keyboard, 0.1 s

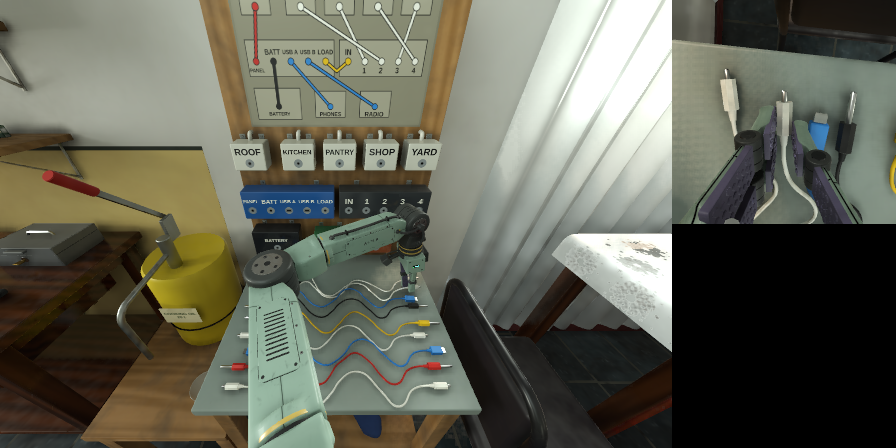R 234 543 493, 18 98 2, 10 0 -99, 13. Base. Head 0 33. Camera 579, 0 54 84, 100 0 0

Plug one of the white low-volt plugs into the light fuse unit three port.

> a1 r17 w1 q4 x13
